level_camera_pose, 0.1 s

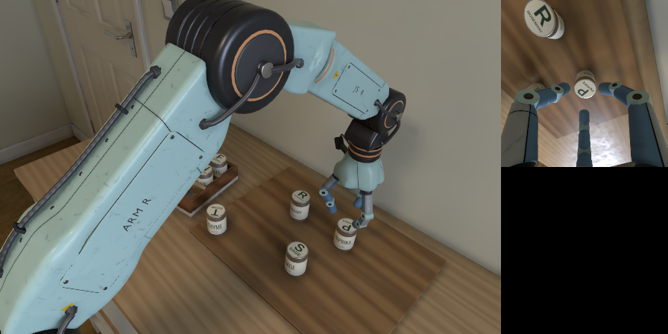R 217 565 571, 0 100 0, 97 0 -25, 51, tips 0 -33 147, 28 16 147, -29 16 146. Base. Camera 678, 1 62 79, 100 -1 0
R554641393500600500597500475051t500500500i500500500m500500500 B500500500

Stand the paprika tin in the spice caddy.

R555642392500600500597500474050i499500500
